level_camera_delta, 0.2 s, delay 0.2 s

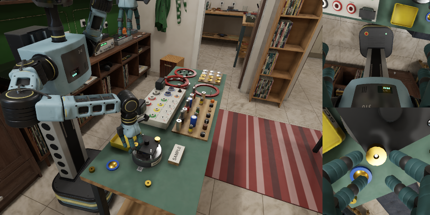R -109 576 561, 1 100 0, 64 -1 -77, 31, tips 18 -24 131, 19 23 131, -19 20 130, -19 -20 130. L -130 170 852, 0 100 0, -19 0 -98, 112, tips 19 66 131, 19 -66 131, -19 -66 131, -19 66 131. Base. Camera 680, 2 56 83, 100 -3 0

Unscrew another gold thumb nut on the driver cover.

R498500520500630500499t500500500i500499500m500502501r500497501 L501500500 B500500500
